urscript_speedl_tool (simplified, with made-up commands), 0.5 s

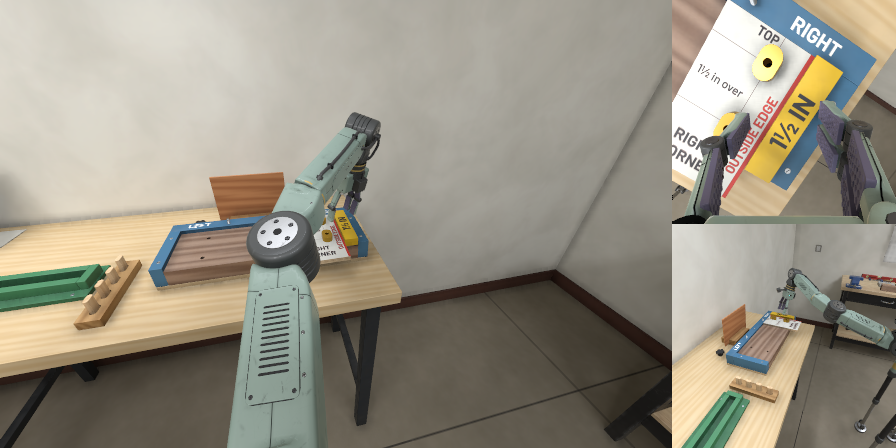R 15 370 684, -19 96 19, 70 0 71, 69. Base. Camera 493, 0 52 86, 100 0 0

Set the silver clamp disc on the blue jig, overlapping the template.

speedl(in_tool([0.000, 0.000, 0.000, 0.00, 0.00, 0.00]), a=5)
rq_move(107)
set_base([0.072, 0.016, -0.003])
